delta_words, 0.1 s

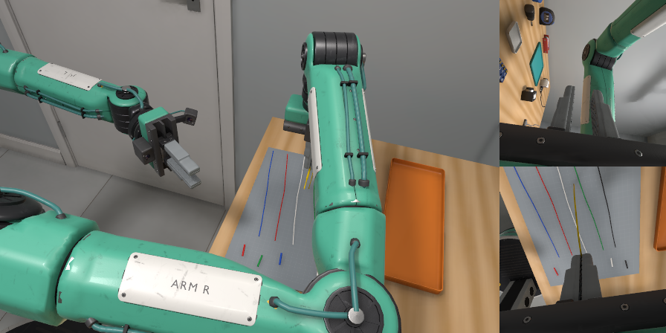R 119 536 522, -2 100 -6, 95 0 -30, 1. L -88 491 447, 62 0 -78, 1 -100 1, 20. Camera 1506, 1 73 69, 100 -1 0

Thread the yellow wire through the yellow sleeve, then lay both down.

R left 3 down 27 near 33 ccw 4 open 3 L near 2 tipaway 0
